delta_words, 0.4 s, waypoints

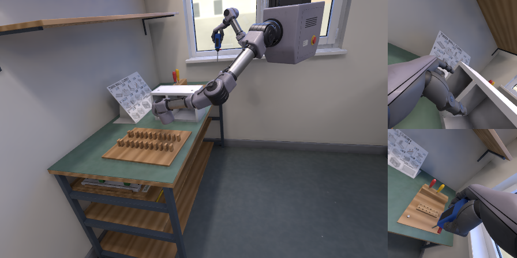R 169 203 1821, -8 99 9, -89 -11 44, 36, tips 15 22 124, 23 73 125, 5 73 124, -13 73 122, -33 69 109. L -242 466 1243, 26 21 94, 94 16 -30, 60, tips 15 4 124, 25 -97 126, 5 -44 74, -11 -40 66, -27 -38 60. Base. Camera 1417, -5 47 88, 99 11 0

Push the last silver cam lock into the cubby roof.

R right 34 up 64 near 16 tipaway 12 cw 1 tipleft 12 close 15t506539485i498478494m500490497r500493498l500501500 L left 3 up 22 near 10 tipnear 5 cw 4 tipleft 9 close 25t500481485i498517487m500500500r500500500l500500500 B500500500
